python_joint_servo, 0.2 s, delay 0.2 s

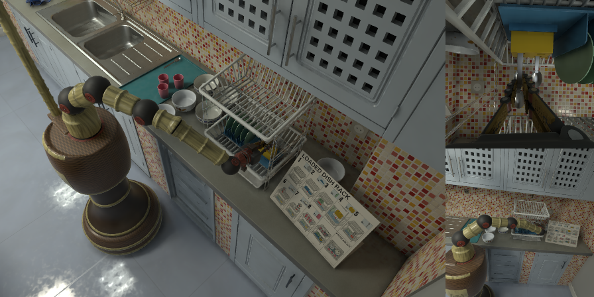R joints 67 54 36 29 87 63 -120, 604 -730 186, 96 0 -27, -1 100 -7, 13. Torso joints 266. Base. Camera -260 -1282 1424, 43 44 -79, 71 -70 0
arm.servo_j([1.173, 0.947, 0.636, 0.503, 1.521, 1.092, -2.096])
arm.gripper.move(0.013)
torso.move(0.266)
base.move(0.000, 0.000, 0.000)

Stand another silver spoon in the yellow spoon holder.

arm.servo_j([1.174, 0.980, 0.635, 0.488, 1.529, 1.092, -2.114])
arm.gripper.move(0.000)
